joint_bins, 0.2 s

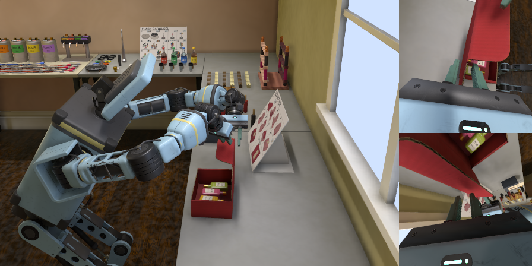R joints 142 25 -89 83 106 -61 1, 620 -5 277, 33 54 -77, -85 52 0, 20. L joints 127 30 -80 62 -55 78 -59, 651 114 208, -1 -71 -71, -100 1 0, 30. Torso joints 315. Base. Camera 645 -1529 1010, -8 91 -42, 100 8 -2

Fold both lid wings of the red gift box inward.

126 148 129 133 129 132 120 46 136 134 132 118 133 143 124 69 128 128 128 128
